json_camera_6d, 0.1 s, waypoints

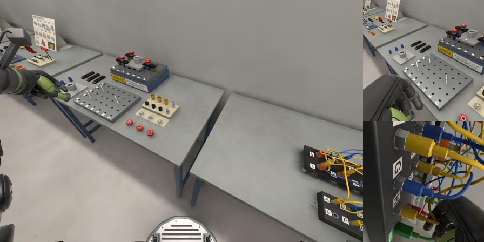R 704 375 387, 79 61 2, 49 -65 57, 10, tips 18 29 106, 17 66 108, 6 43 74, -10 40 66, -21 39 59. L -364 -85 452, 36 37 86, 65 57 -51, 11, tips 17 -29 106, 17 -66 107, 7 -44 74, -10 -40 66, -21 -39 59. Base. Head 0 48. Camera 618, 0 -67 -74
{"right": {"position": [0.704, 0.375, 0.387], "rotation": [-0.363, 0.446, 0.818, 0.494, -0.652, 0.575], "gripper": 0.010, "thumb": [0.018, 0.029, 0.106], "index": [0.017, 0.066, 0.108], "middle": [0.006, 0.043, 0.074], "ring": [-0.010, 0.040, 0.066], "little": [-0.021, 0.039, 0.059]}, "left": {"position": [-0.364, -0.085, 0.452], "rotation": [0.675, -0.737, 0.038, 0.647, 0.566, -0.511], "gripper": 0.011, "thumb": [0.017, -0.029, 0.106], "index": [0.017, -0.066, 0.107], "middle": [0.007, -0.044, 0.074], "ring": [-0.010, -0.040, 0.066], "little": [-0.021, -0.039, 0.059]}, "base": [0.000, 0.000, 0.000], "head": [0.000, 0.839]}

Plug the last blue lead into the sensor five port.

{"right": {"position": [0.694, 0.361, 0.372], "rotation": [-0.364, 0.448, 0.816, 0.496, -0.649, 0.577], "gripper": 0.011, "thumb": [0.018, 0.029, 0.106], "index": [0.017, 0.064, 0.108], "middle": [0.007, 0.043, 0.075], "ring": [-0.010, 0.040, 0.066], "little": [-0.022, 0.039, 0.059]}, "left": {"position": [-0.364, -0.085, 0.452], "rotation": [0.678, -0.734, 0.038, 0.645, 0.569, -0.509], "gripper": 0.012, "thumb": [0.017, -0.029, 0.106], "index": [0.017, -0.066, 0.107], "middle": [0.007, -0.044, 0.073], "ring": [-0.010, -0.040, 0.065], "little": [-0.022, -0.039, 0.059]}, "base": [0.000, 0.000, 0.000], "head": [-0.014, 0.827]}
